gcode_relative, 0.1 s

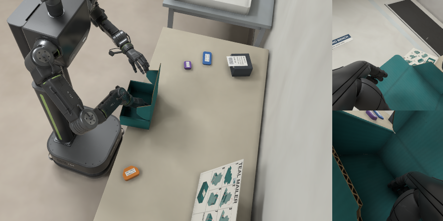R 410 0 813, 2 1 -100, 85 53 2, 81, tips 13 -7 102, 18 88 105, 3 90 105, -11 90 102, -24 88 86. L 392 74 1042, 57 -37 -74, -62 40 -68, 81, tips 12 10 103, 17 -88 104, 3 -90 105, -11 -90 102, -24 -88 86. Base. Camera 794 -928 2373, -13 52 -84, 95 32 6

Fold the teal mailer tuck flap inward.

G4 P0
